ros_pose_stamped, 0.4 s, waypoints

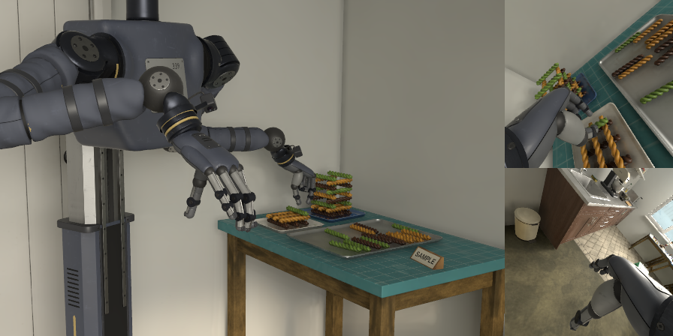R 489 -307 284, 0 0 -100, 100 0 0, 96, tips 15 -12 123, 21 106 124, 4 106 125, -13 107 122, -28 104 102. L 57 694 83, 0 0 -100, -40 -92 0, 9, tips 15 -30 124, 15 -64 126, 7 -44 67, -10 -40 60, -21 -39 54. Base. Camera 1151 -1181 541, -56 81 -16, 82 57 0
right_pose: {position: {x: 0.4894, y: -0.3074, z: 0.2837}, orientation: {x: -0.707, y: -0.707, z: 0.000, w: 0.000}}
right_gripper: {position: 0.0960}
right_thumb: {thumb_x: 0.0149, thumb_y: -0.0120, thumb_z: 0.1231}
right_index: {index_x: 0.0211, index_y: 0.1056, index_z: 0.1242}
right_middle: {middle_x: 0.0039, middle_y: 0.1063, middle_z: 0.1253}
right_ring: {ring_x: -0.0126, ring_y: 0.1067, ring_z: 0.1216}
right_little: {little_x: -0.0282, little_y: 0.1044, little_z: 0.1022}
left_pose: {position: {x: 0.0570, y: 0.6944, z: 0.0829}, orientation: {x: -0.979, y: 0.203, z: -0.002, w: 0.001}}
left_gripper: {position: 0.0092}
left_thumb: {thumb_x: 0.0149, thumb_y: -0.0299, thumb_z: 0.1238}
left_index: {index_x: 0.0150, index_y: -0.0644, index_z: 0.1257}
left_middle: {middle_x: 0.0068, middle_y: -0.0438, middle_z: 0.0668}
left_ring: {ring_x: -0.0099, ring_y: -0.0404, ring_z: 0.0601}
left_little: {little_x: -0.0213, little_y: -0.0391, little_z: 0.0545}
base: {forward: 0.0000, left: 0.0000, turn_left: 0.000}

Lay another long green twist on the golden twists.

right_pose: {position: {x: 0.4899, y: -0.3072, z: 0.2834}, orientation: {x: -0.707, y: -0.707, z: 0.000, w: 0.000}}
left_pose: {position: {x: 0.1894, y: 0.6397, z: 0.0530}, orientation: {x: -0.977, y: 0.215, z: 0.000, w: -0.001}}
left_gripper: {position: 0.0101}
left_thumb: {thumb_x: 0.0149, thumb_y: -0.0289, thumb_z: 0.1248}
left_index: {index_x: 0.0148, index_y: -0.0645, index_z: 0.1257}
left_middle: {middle_x: 0.0066, middle_y: -0.0437, middle_z: 0.0737}
left_ring: {ring_x: -0.0099, ring_y: -0.0406, ring_z: 0.0643}
left_little: {little_x: -0.0213, little_y: -0.0394, little_z: 0.0588}
base: {forward: 0.0000, left: 0.0000, turn_left: -0.001}
